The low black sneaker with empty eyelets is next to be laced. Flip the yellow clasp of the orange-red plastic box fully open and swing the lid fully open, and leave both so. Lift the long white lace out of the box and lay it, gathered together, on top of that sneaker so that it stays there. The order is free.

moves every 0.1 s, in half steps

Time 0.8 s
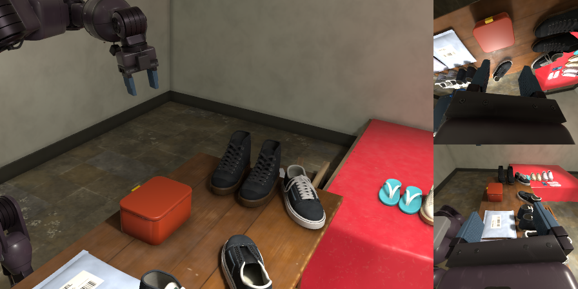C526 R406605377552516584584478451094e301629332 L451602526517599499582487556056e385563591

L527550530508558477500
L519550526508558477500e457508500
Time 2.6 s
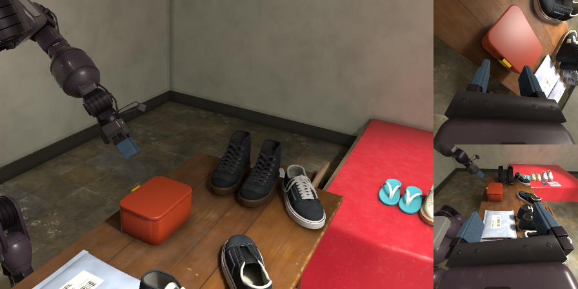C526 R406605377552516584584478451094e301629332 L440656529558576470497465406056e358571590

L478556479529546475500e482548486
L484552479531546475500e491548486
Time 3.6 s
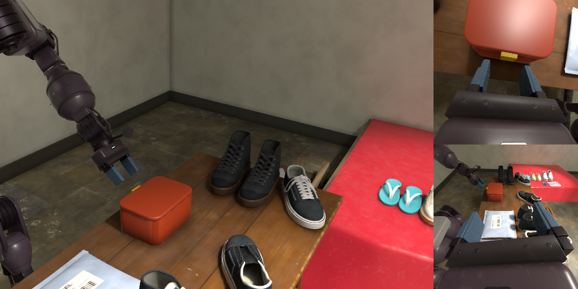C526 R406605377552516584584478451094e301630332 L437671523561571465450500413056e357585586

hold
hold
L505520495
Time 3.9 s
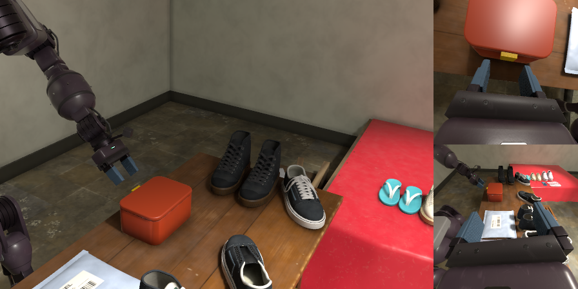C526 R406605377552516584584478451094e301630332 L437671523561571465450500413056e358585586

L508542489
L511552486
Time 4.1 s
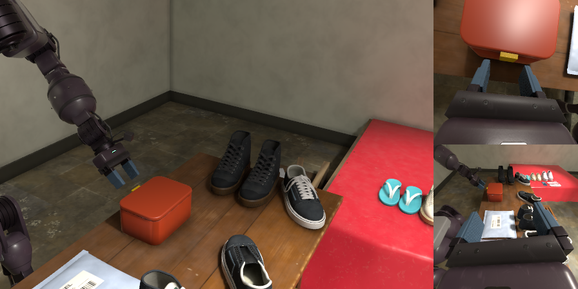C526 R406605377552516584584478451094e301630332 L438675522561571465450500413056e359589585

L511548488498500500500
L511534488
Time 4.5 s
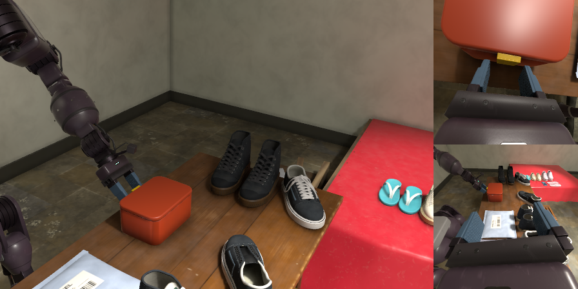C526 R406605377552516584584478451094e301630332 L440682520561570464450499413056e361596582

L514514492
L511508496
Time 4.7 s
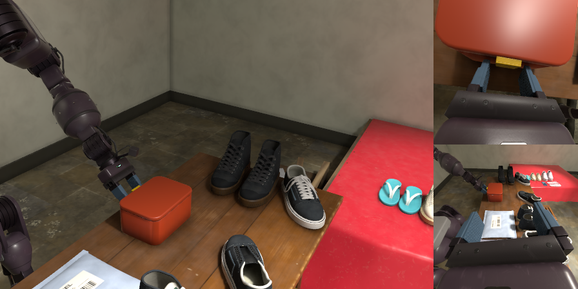C526 R406605377552516584584478451094e301630332 L442684519561570464450499414056e362598581

hold
hold
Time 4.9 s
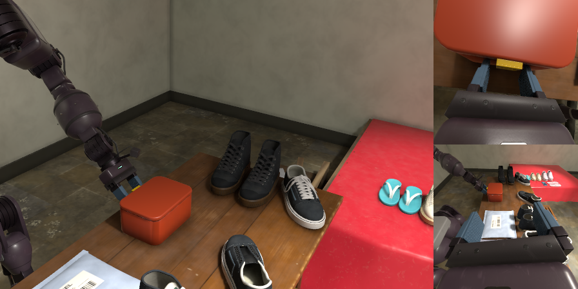C526 R406605377552516584584478451094e301630332 L442684519561571464450499414056e363598581

L500500500500500500468
hold
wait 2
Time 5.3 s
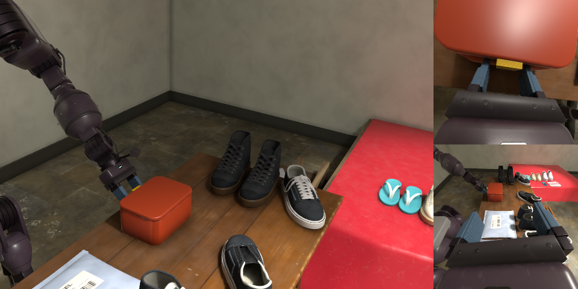C526 R406605377552516584584478451094e301630332 L443684519561571464450499414051e363598581

hold
hold
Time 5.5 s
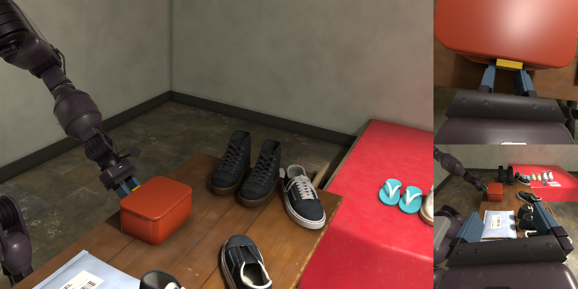C526 R406605377552516584584478451094e301630332 L443684519561571464450499414035e363598581

hold
hold
L496498499505500507500
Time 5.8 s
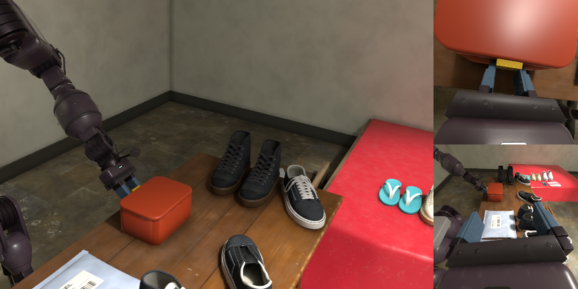C526 R406605377552516584584478451094e301630332 L443684519561571464450499414035e363598581

L494496499511502516500
L494496501515502525500e583454524
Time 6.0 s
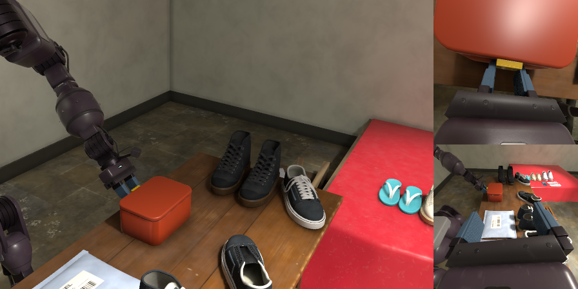C526 R406605377553516584584478451094e301630332 L442684519557575466450500414035e368595583

L494494501518502532500
L492492500520500534500
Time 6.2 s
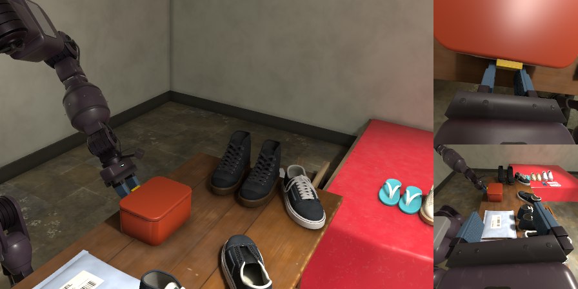C526 R406605377553516584584478451094e301629332 L441683519548583471450500414035e378589586

L492492498520500534500
L494492501519502536500
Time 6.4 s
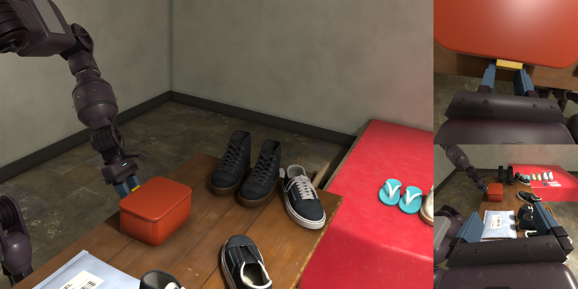C526 R406605377553516584584478451094e301629332 L440683519538590478450500413035e390584586

L494492501520502534500e611450485
L496492501517502530500e587460482
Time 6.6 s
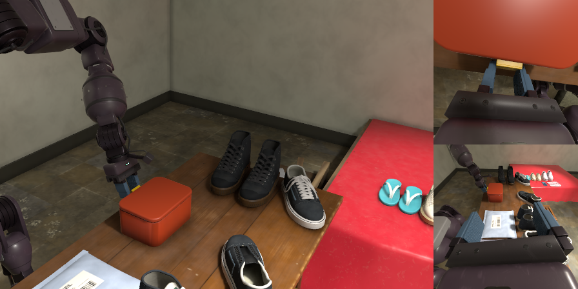C526 R406605377552516584584478451094e301629332 L439682520526595485449500414035e402578585

L496492499513500525517e562474484
L498494500508500514500e537484489
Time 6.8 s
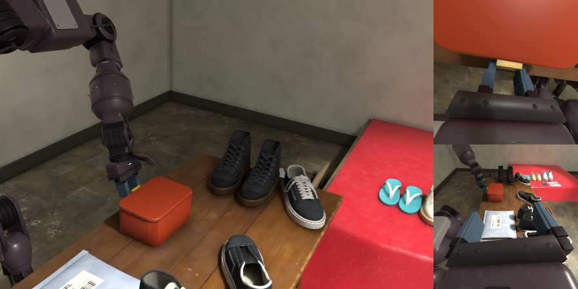C526 R406605377553516584584478451094e301629332 L439681520517598490449500414035e409575583

hold
L500500500
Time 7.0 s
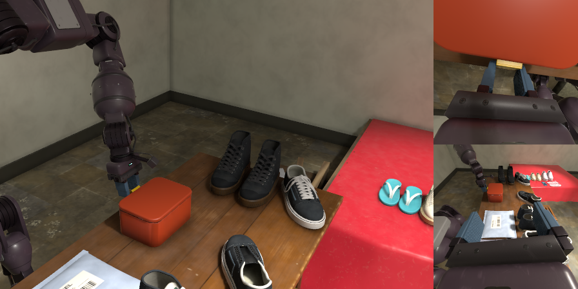C526 R406605377553516584584478451094e301629332 L439681520516598491449501414043e410574582

hold
hold
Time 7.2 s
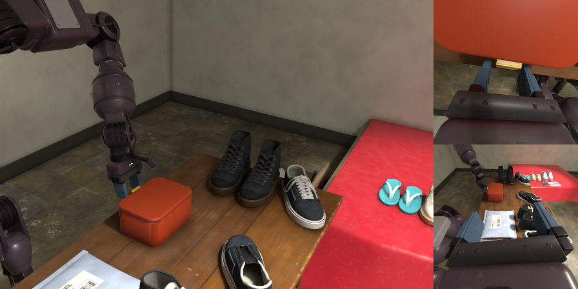C526 R406605377553516584584478451094e301629332 L439681520516598491449500414052e410574582

L500502500
L502510500494500489500
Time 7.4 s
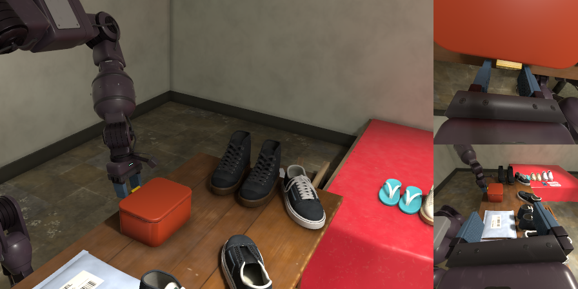C526 R406605377552516584584478451094e301629332 L439681520516598491449501414052e410574582

L504520499486500477500
L502524500481500470500
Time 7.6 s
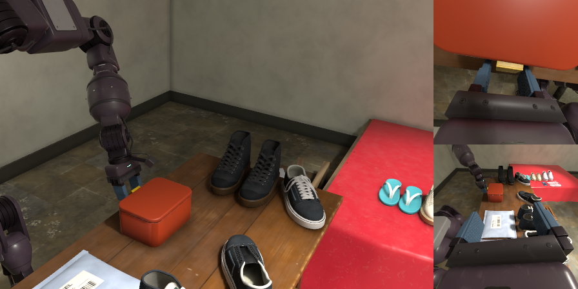C526 R406605377552516584584478451094e301629332 L439683520526595485449500414052e405578584

L504524503482500466500
L502524502482500466500
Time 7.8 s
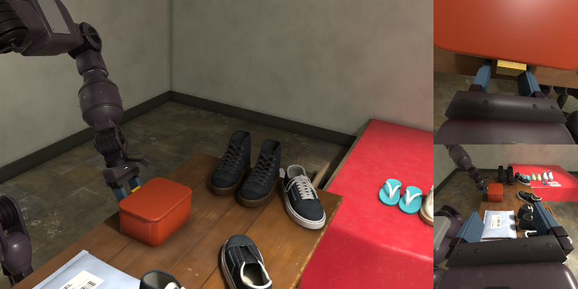C526 R406605377552516584584478451094e301629332 L440686520537590478449500414052e394583585

L502524502482498466500
L502522502482498466500
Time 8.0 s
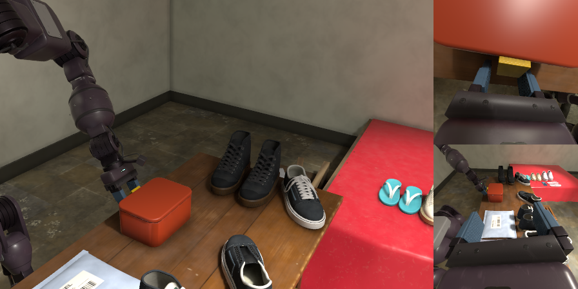C526 R406605377552516584584478451094e301629332 L440689519547584472449500414052e383590585

L501522506482500466500
L504520509484500468500
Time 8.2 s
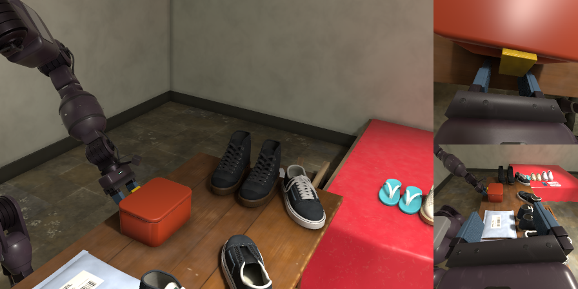C526 R406605377552516584584478451094e301629332 L440691520557576467449500414052e370597582

L506516513485500473500
L512508521488500477500
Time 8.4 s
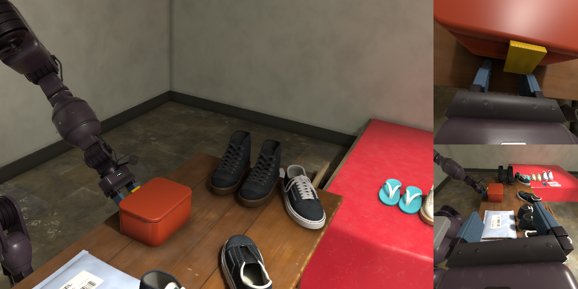C526 R406605377552516584584478451094e301629332 L441692521563568463449500414052e361603578

L515500527491500482500
L510486522494500489500
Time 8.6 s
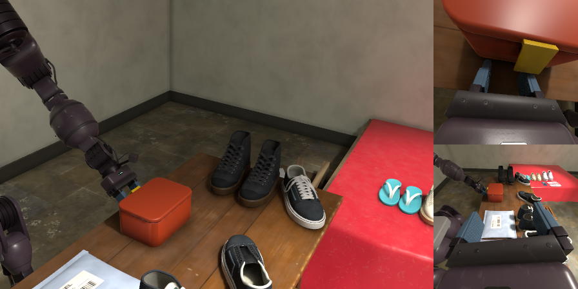C526 R406605377552516584584478451094e301629332 L443692524567563461449500414052e356606576

L501474516497500493500
L496464509
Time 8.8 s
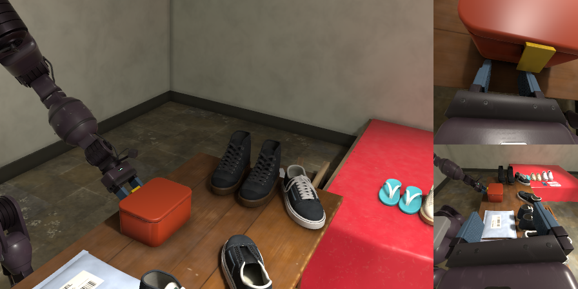C526 R406605377552516584584478451094e301629332 L443689525568562460449501414052e354604576

L493460507
L493454503
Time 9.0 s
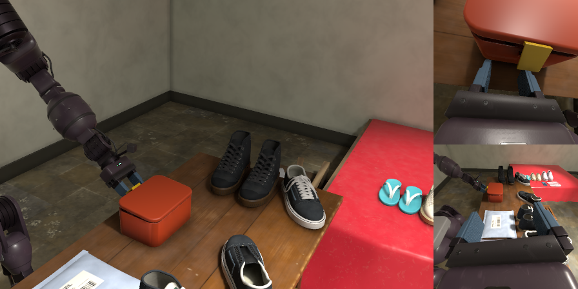C526 R406605377552516584584478451094e301629332 L442684526568562460449501414052e353601578

L496448501
L502442500
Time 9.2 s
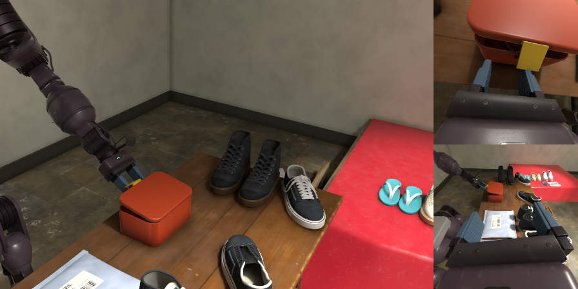C526 R406605377552516584584478451094e301629332 L442678526568562460449501414052e352597580

L507438497
L512430492e510454522
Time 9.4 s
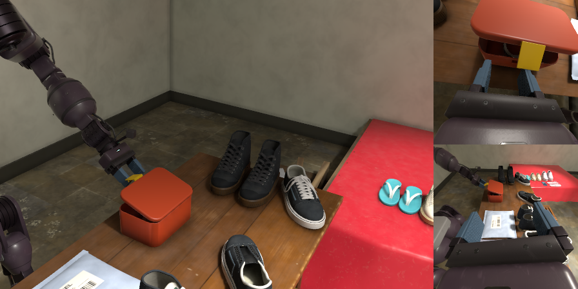C526 R406605377553516584584478451094e301629332 L443672526568562461449501414052e353592583

L519424487
L528424483
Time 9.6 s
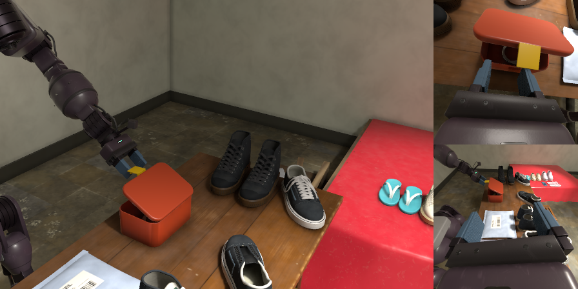C526 R406605377553516584584478451094e301629332 L445663524568562461449501414052e355586585

L537428477
L546432472
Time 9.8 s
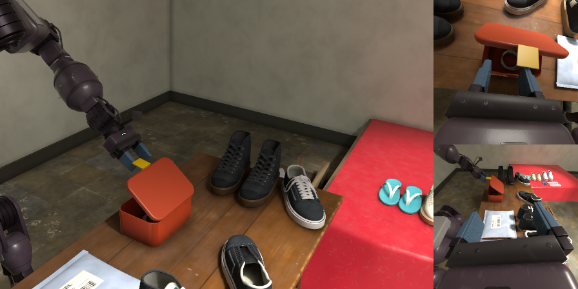C526 R406605377552516584584478451094e301629333 L448658523568562461449501414052e360581588

L551436469500500502500
L555442466501500504500
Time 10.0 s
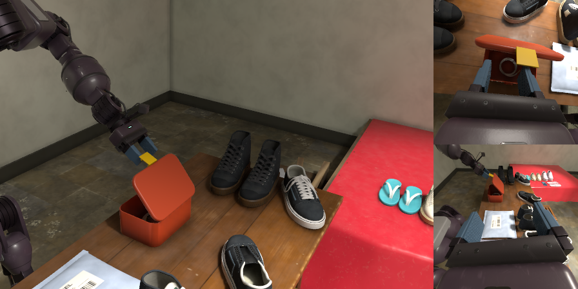C526 R406605377553516584584478451094e301629332 L455649519567563461450500414052e368577590

L560450465503500507500
L562460463503500507500
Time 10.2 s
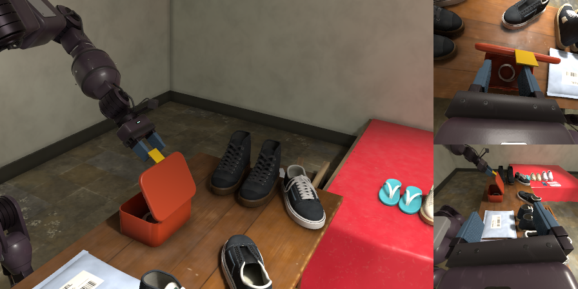C526 R406605377553516584584478451094e301629332 L461644515566565462449500414052e378572591

L562468463503500505500
L555478466503500505500e582484487
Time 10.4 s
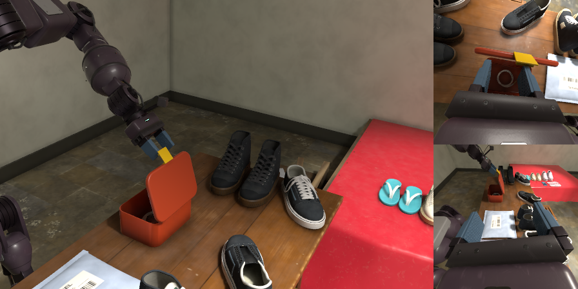C526 R406605377553516584584478451094e301629332 L467641511565567463450500414052e389569590

L550484471503500505500
L546490474501500504500
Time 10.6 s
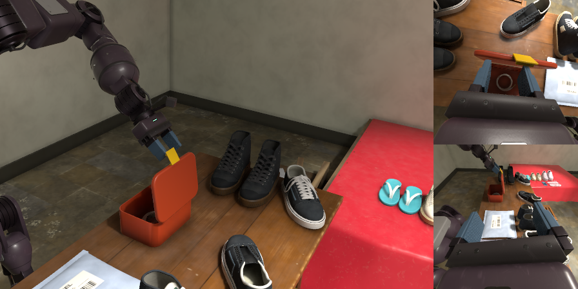C526 R406605377553516584584478451094e301630332 L473640508563568463450501414052e397568588

L541492475502500502500
L535498478502500502500
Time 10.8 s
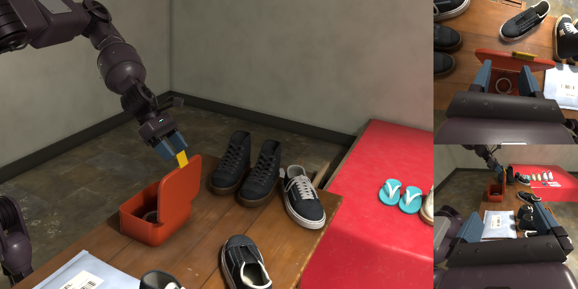C526 R406605377553516584584478451094e301630332 L476639506563569464450501414052e403566586

L535502478501500504500
L532502482
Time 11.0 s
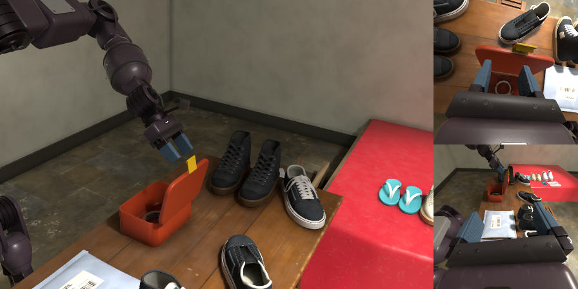C526 R406605377553516584584478451094e301630332 L480640503562570464450500414052e409565584

L528502483502500502500
L523502486
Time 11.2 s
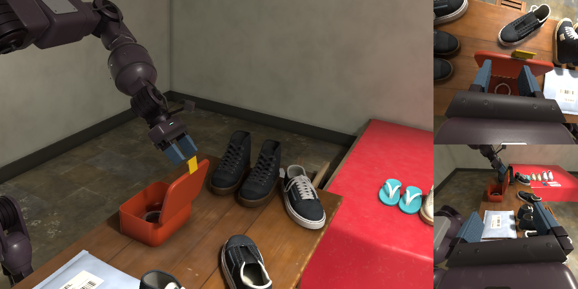C526 R406605377553516584584478451094e301630332 L483640502561571465450500414052e413565583

L521504488
L518504489e518508489
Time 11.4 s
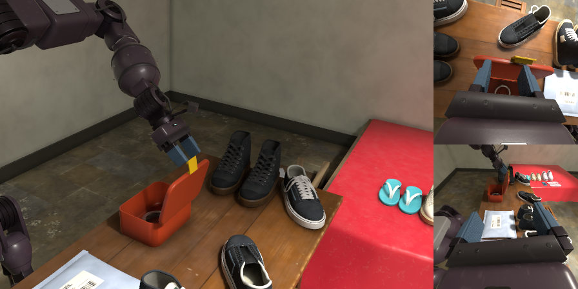C526 R406605377553516584584478451094e301630332 L485640501561571465450501414052e416565581

L518502489e514508492
hold
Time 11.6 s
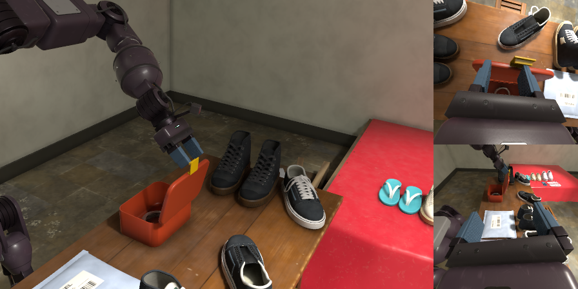C526 R406605377553516584584478451094e301629332 L487641500561571465450501414052e417566580

hold
hold
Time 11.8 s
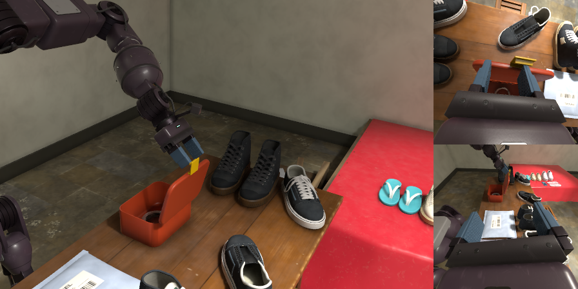C526 R406605377552516584584478451094e301629332 L487641500561571465450501414052e418566580

hold
L489504504500504500540
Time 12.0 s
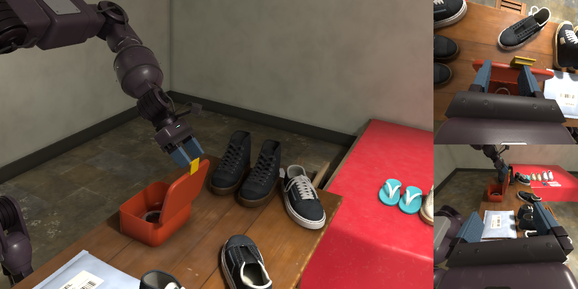C526 R406605377552516584584478451094e301629332 L487640500561571465449501414052e418566580

L478512510504508501540
L462528515508518502540
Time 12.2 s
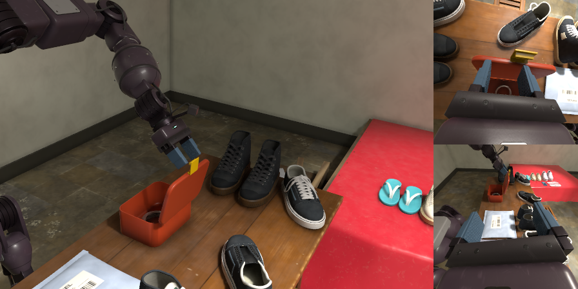C526 R406605377552516584584478451094e301629332 L484642501559572463446502416054e416565581

L454542516512532500540
L446554514514544501532
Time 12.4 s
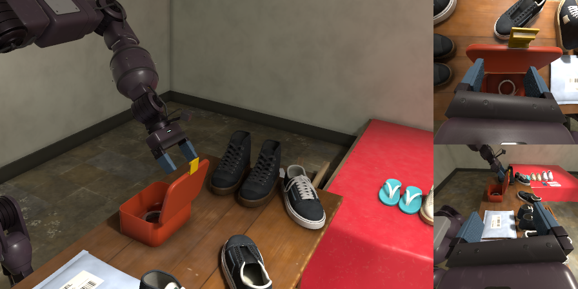C526 R406605377553516584584478451094e301629332 L478647503554574459435506424083e416563581

L445558512514550503500
L447558510513554505500
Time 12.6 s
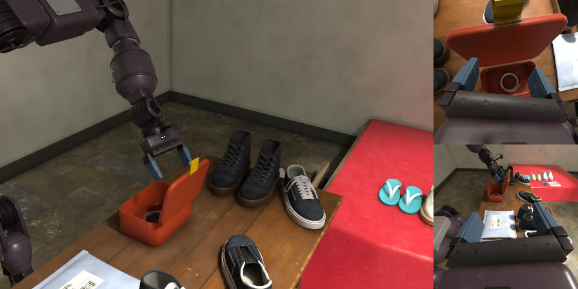C526 R406605377553516584584478451094e301629332 L472654504545576454422508438094e418560581

L453552509511556504500
L460546507512558502500
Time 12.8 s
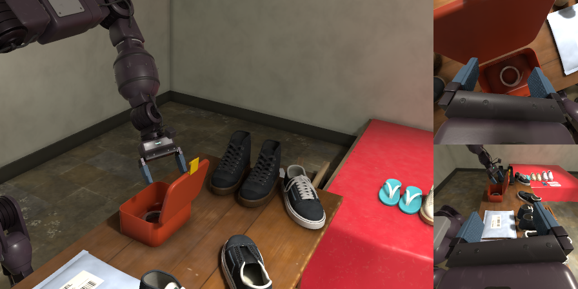C526 R406605377552516584584478451094e301629332 L469658505537578450413509451094e422557578

L467540504510556502500
L477530502510546502500
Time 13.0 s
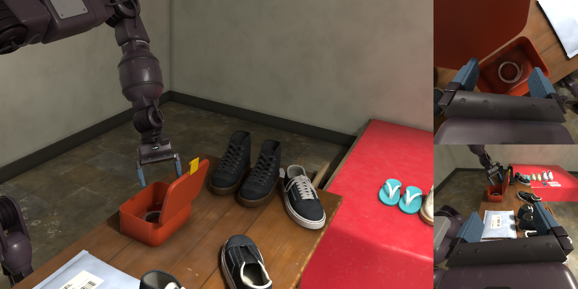C526 R406605377552516584584478451094e301629332 L464663506523581446404510475094e428555575

L485520501508534502500
L490514500508528502500
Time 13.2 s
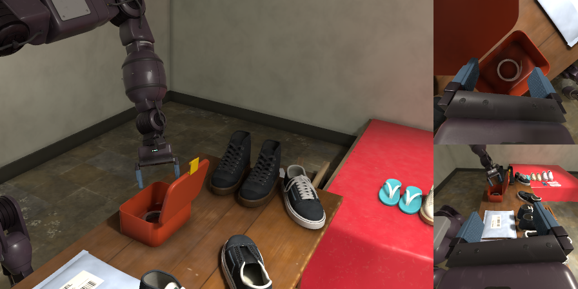C526 R406605377553516584584478451094e301629332 L463665506516582446401511486094e432553571

L492514500508526502500
L494512499508524502500
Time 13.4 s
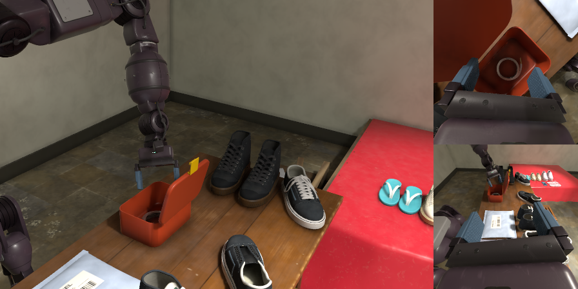C526 R406605377553516584584478451094e301629332 L462666506511584447401511496094e436552568

L492512500508522502500
L492510500508520500500
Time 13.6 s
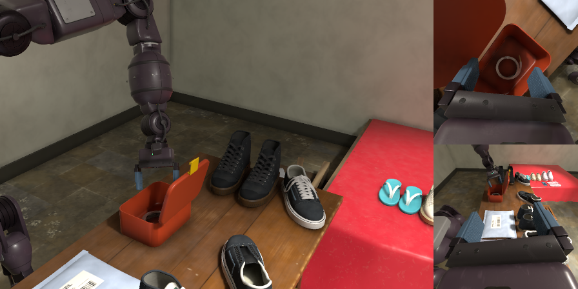C526 R406605377553516584584478451094e301629332 L462667506507586449401511504094e439551566

L494508501508520500500e518496483
L496508501510520502500e515498487
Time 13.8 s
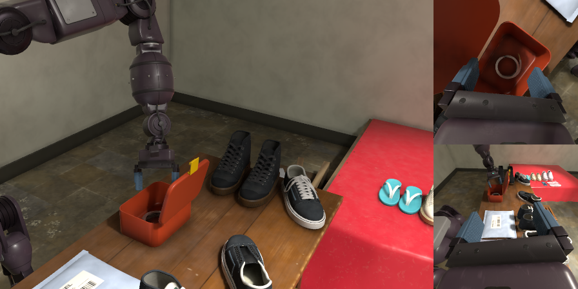C526 R406605377552516584584478451094e301629332 L461668507503587451401510512094e441551564

L496510501510520502500e515500485
L496510499512522500500e520496481
